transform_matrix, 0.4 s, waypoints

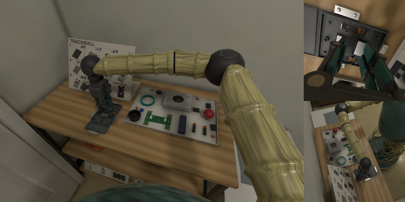R 536 393 849, 0 -1 -100, 100 -1 0, 34. Base. Camera 129 23 1374, 68 20 -70, 29 -96 0
matrix: 0.006 1.000 0.001 0.536 1.000 -0.006 -0.006 0.393 -0.006 0.001 -1.000 0.849; gripper: 0.034
base: 0.000 0.000 0.000

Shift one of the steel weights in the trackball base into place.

matrix: 0.006 1.000 0.002 0.551 1.000 -0.006 -0.006 0.392 -0.006 0.002 -1.000 0.851
